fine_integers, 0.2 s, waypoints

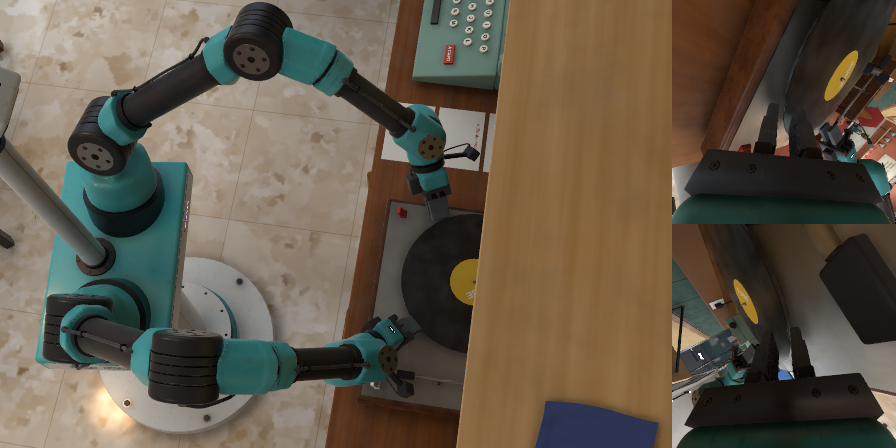R 666 -179 945, 61 51 -60, -46 -38 -80, 18. L 725 78 940, 23 -64 -74, 24 -69 68, 17. Camera 651 -642 2723, -7 36 -93, 100 4 -6
66577,-17936,94506,-20454,9590,-4772,1818,72525,7827,94027,23696,4063,1607,1716

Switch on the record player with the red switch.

64660,-19477,97507,-20464,9601,-4765,3618,70301,8554,95814,23598,3459,1268,1316
